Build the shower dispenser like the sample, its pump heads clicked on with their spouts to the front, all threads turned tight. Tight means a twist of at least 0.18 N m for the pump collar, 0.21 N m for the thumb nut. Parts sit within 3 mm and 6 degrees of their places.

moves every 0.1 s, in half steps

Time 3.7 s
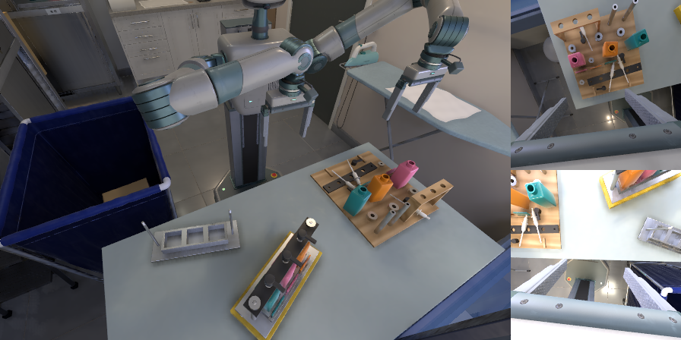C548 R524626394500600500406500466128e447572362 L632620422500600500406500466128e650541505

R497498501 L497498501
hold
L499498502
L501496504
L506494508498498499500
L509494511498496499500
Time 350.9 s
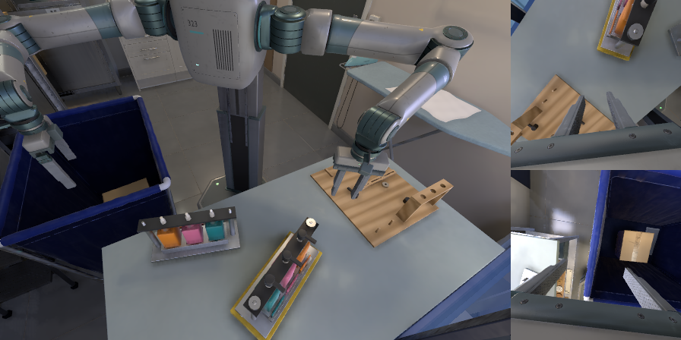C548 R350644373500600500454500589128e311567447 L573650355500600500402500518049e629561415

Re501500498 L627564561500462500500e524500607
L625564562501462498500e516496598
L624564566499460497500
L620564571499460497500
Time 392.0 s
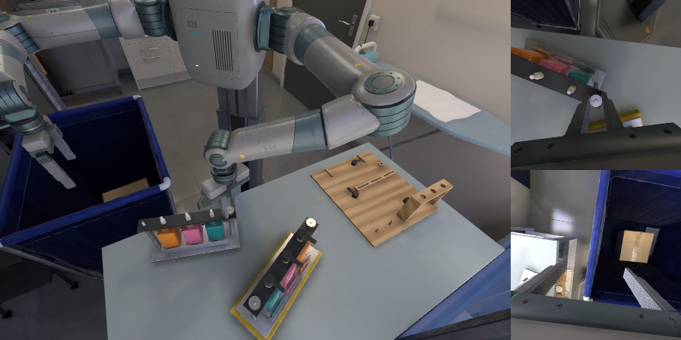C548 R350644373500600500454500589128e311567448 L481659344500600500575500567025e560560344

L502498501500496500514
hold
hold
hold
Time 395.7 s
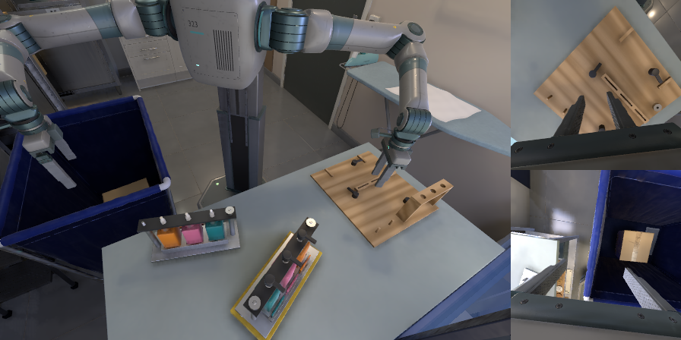C548 R350644373500600500454500589128e311567447 L619670388499600500513500599049e631573466

L585550612501482498500e474508599
L581550617501482498500e471508594
L578550620500482500500e469508589
L576548620500484500500e468506586
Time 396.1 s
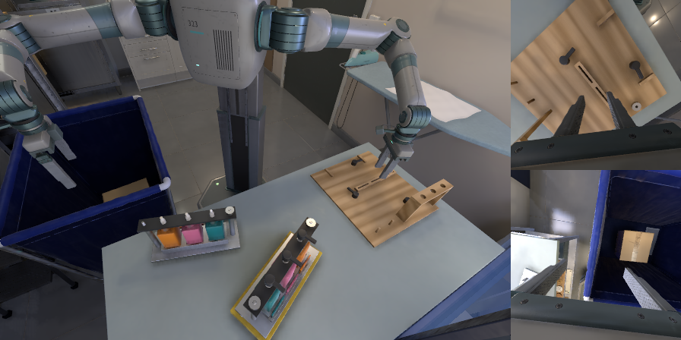C548 R350644373500600500454500589128e311567447 L632678406499600500504500600049e626575481

L576548620500484500500e465510581
L575550619501484498500e472494565
L572548614499484497500e480482548
L562540598501486498500
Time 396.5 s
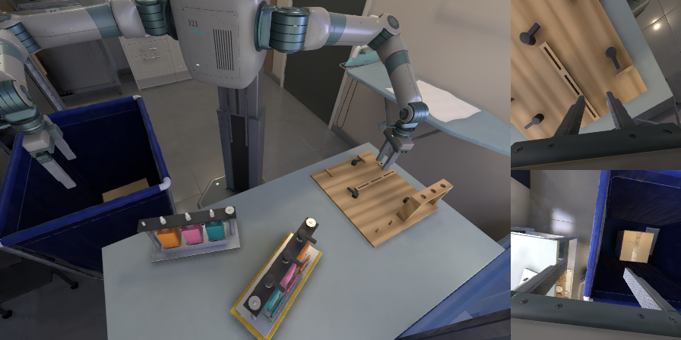C548 R350644373500600500454500589128e311567447 L644687424499600500495500600049e622574492

L550530578501488498500
L532518550
hold
L506502513
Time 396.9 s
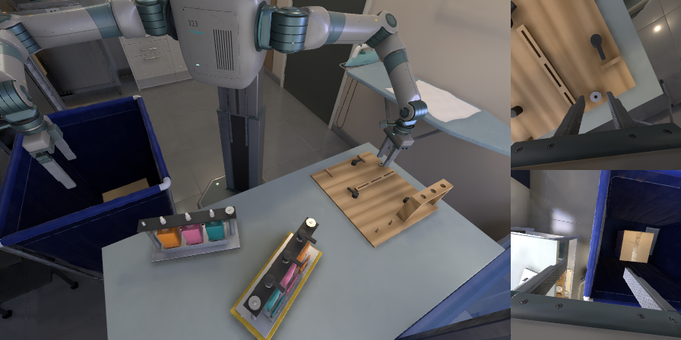C548 R350644373500600500454500589128e311567447 L649690432500600500491500600049e620573495

hold
hold
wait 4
L497498501
hold
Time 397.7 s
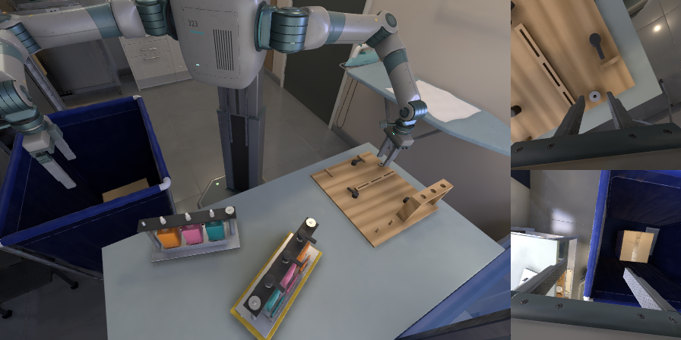C548 R350644372500600500454500589128e311567447 L649690432500600500491500600049e620573495

hold
hold
L502514501
L503528499
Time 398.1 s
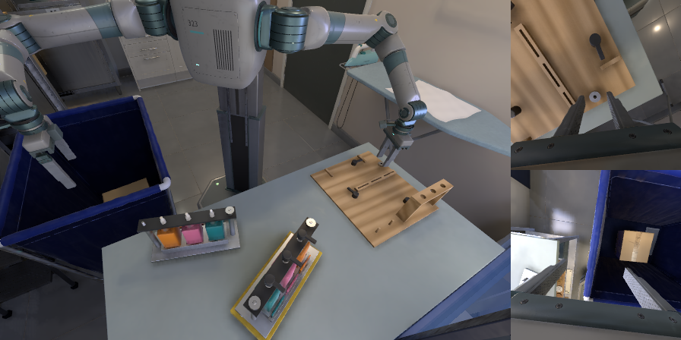C548 R350644373500600500454500589128e311567447 L649691432500600500491500600049e620573495

L503536499
L503534499
L502524501
hold
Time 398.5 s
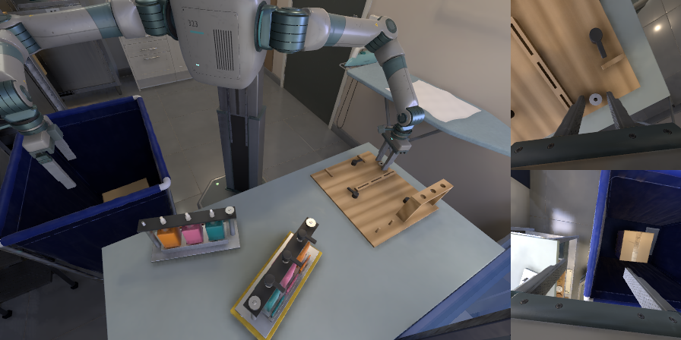C548 R350644372500600500454500589128e311567447 L649696432500600500491500600049e621577493

hold
L497500501498500499472
hold
hold
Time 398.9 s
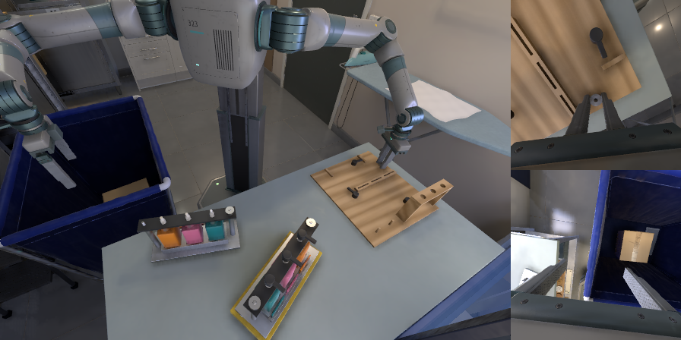C548 R350644373500600500454500589128e311567447 L649696432500600500491500600025e621577493

L499498502
hold
L499498502500500500495
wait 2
L495474496500498500500e501486504
L487448487500496500500e503472505
L464430461500488500500e507464498
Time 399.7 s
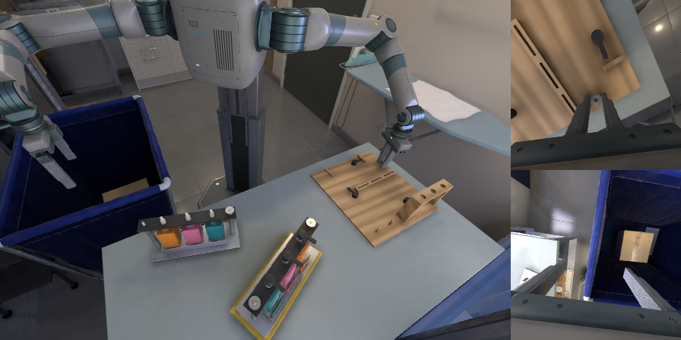C548 R350644373500600500454500589128e311567447 L649695431500600500490500600025e621576494

L440426432500480500500e511472487
L421432409500472500500e518484466
L412438397499470502500e523494451
L407444394499468502500e525500443
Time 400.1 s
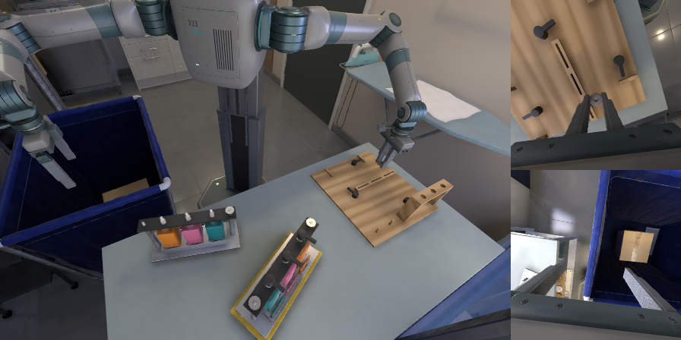C548 R350644373500600500454500589128e311566447 L638683418501600500477500597025e623572490

L405446391499468502500e527508431
L405446393500468500500e527512423
L405444391500468500500e528512414
L405444393500466500500e527512404
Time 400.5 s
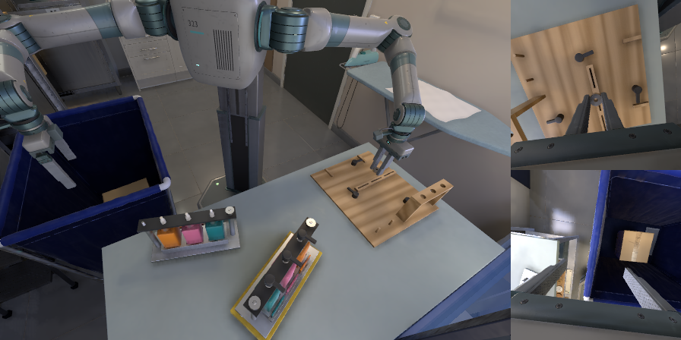C548 R350644373500600500454500589128e311567447 L623674401501600500461500592025e627573479

L405444393499466502500e525510397
L401444396499466502500e523510392
L398442401499466502500e519506384
L391438408500466500500e517500379
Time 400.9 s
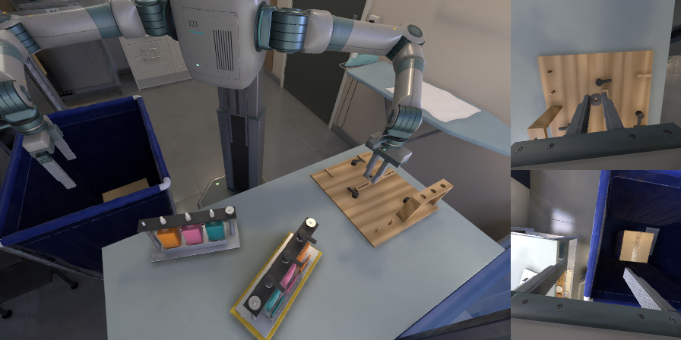C548 R350644372500600500454500589128e311567447 L608666384500600500445500583025e631575463

L388436413498466499500e511492371
L386436418500466500500e508484368
L383436421499466502500e501480363
L382436423499466502500e494470357
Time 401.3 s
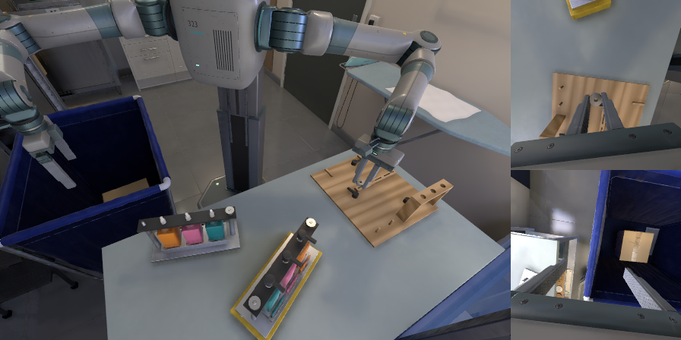C548 R350644372500600500454500589128e311567447 L590656370501600500430500571025e632573442

L381434425499466502500e485464352
L381434425500464500500
L381434425500464500500
L379436425500464500500
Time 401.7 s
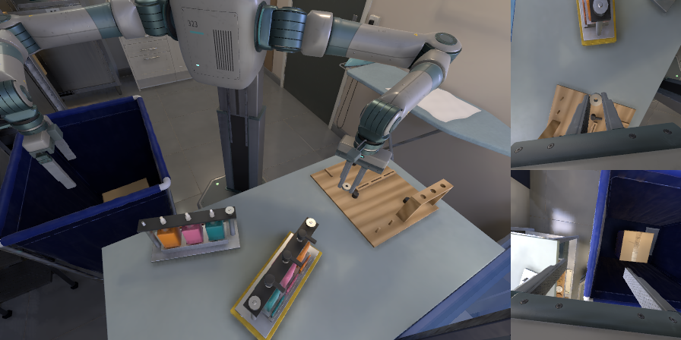C548 R350644372500600500454500589128e311567447 L574647359501600500419501559025e630566418

L379438427499466502500
L374446429499464502500
L371456432499464502500
L365472437499462502500e411438355
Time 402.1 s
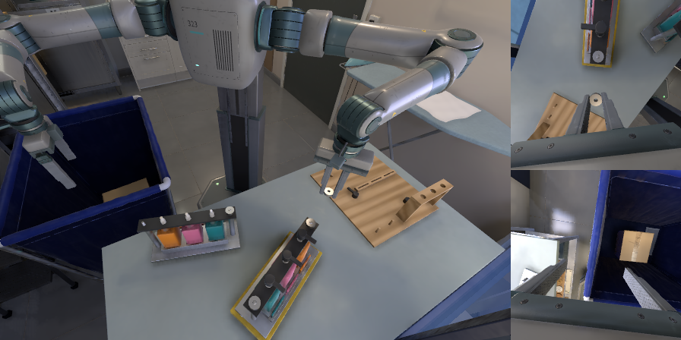C548 R350644372500600500454500589128e311567447 L554638347501600500409500542025e620557395

L359484443500462500500
L355492448498462499500
L352498456498462499500
L349502461497462501500
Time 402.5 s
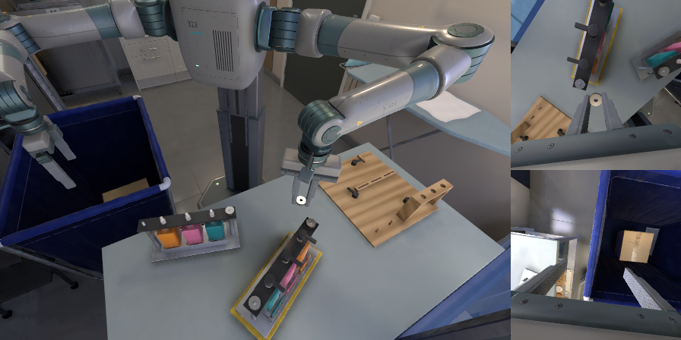C548 R350644372500600500454500589128e311567447 L529636337501600500402501520025e603549373

L349504467499462502500e368478389
L347506471499462502500e363482398
L349508473499462502500e362486408
L347510479499464502500e360494418
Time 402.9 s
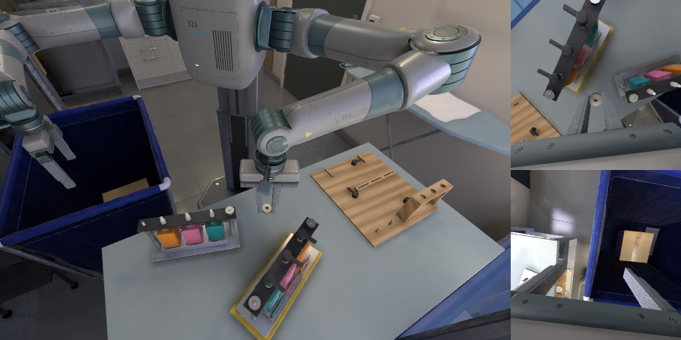C548 R350644373500600500454500589128e311566448 L508637332501600500400501502025e583545356

L346510483499464502500e355496427
L345512491497464501500e350498436
L346512496497464501500
L346512502497464501500
